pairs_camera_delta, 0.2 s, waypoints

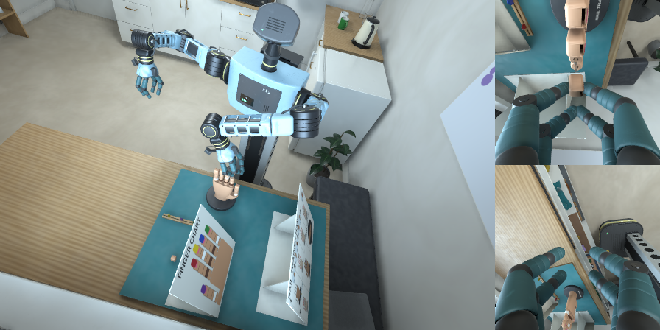R -434 -325 1127, -12 76 65, 55 -49 67, 31, tips 19 -24 131, 19 24 131, -19 23 131, -19 -24 131. L -40 23 986, 36 71 61, 32 -71 63, 11, tips 19 12 130, 19 -15 130, -19 -5 130, -19 4 130. Base. Camera 1051, 15 -60 -79

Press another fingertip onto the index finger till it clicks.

R: position x=+0 y=+0 z=+0 rotation rx=-0.2 ry=+0.7 rz=+0.2 grip=+1 thumb thumb_x=+0 thumb_y=-1 thumb_z=+0 index index_x=+0 index_y=+1 index_z=+0 middle middle_x=+0 middle_y=-1 middle_z=-1 ring ring_x=+0 ring_y=+0 ring_z=+0 | L: position x=-1 y=+2 z=+3 rotation rx=+1.9 ry=+0.5 rz=-0.7 grip=-11 thumb thumb_x=+0 thumb_y=-24 thumb_z=-13 index index_x=+1 index_y=+41 index_z=-31 middle middle_x=+0 middle_y=+38 middle_z=-31 ring ring_x=+0 ring_y=-38 ring_z=-32 | base forward=+0 left=+0 turn_left=+0.0
